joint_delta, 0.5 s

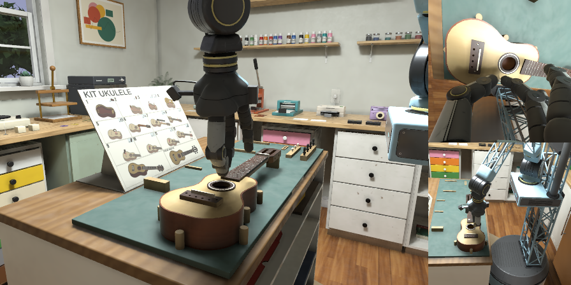R joints -59 29 -13 113 -3 46 129, 446 396 141, 3 -19 -98, 19 -96 19, 3, tips 0 -16 175, 30 94 176, 0 11 177, -30 94 176. Torso joints 542. Base. Camera 197 908 307, 46 -86 -22, -88 -47 1

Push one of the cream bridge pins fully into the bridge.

R471565495418542539601497t500506498i500500500m500491496r500501500 B500500500
